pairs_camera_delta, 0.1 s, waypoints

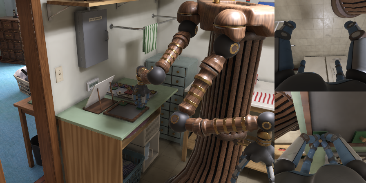R 29 108 2075, -1 92 39, -27 -38 88, 9, tips 0 -13 179, 14 0 179, 0 15 179, -14 0 179. L 534 382 1204, -1 92 40, -23 -39 89, 195, tips 0 110 179, 110 0 179, 0 -110 179, -110 0 179. Base. Camera 959, 1 -92 -39

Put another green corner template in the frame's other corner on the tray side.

R: position x=+2 y=+4 z=+2 rotation rx=+0.1 ry=-0.4 rz=-0.4 grip=-9 thumb thumb_x=+0 thumb_y=+8 thumb_z=-4 index index_x=-11 index_y=+0 index_z=-6 middle middle_x=+0 middle_y=-12 middle_z=-7 ring ring_x=+12 ring_y=+0 ring_z=-6 | L: position x=+0 y=+0 z=+0 rotation rx=-0.2 ry=+0.0 rz=-0.1 | base forward=+0 left=+0 turn_left=+0.0
